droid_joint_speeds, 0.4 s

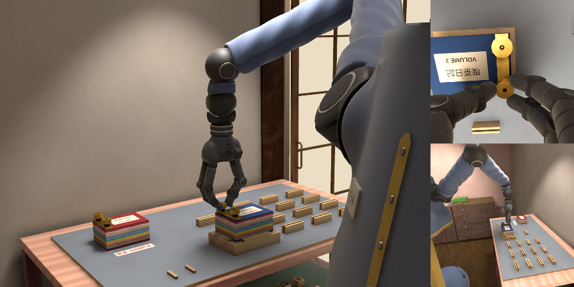R joints 40 128 -61 128 -61 13 77, 267 -738 132, 1 0 -100, 92 40 1, 14, tips 0 -19 176, 15 18 178, -15 17 177. Torso joints 617. Base. Camera 381 585 552, -7 -98 -20, -100 8 -2

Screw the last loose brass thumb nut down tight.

[0.11, -0.05, -0.02, -0.01, -0.12, 0.00, 1.76, 1.00, 0.000, 0.000, 0.000, 0.000, 0.000, 0.000, 0.000, 0.000, 0.000, 0.000, 0.000, 0.000, 0.000]
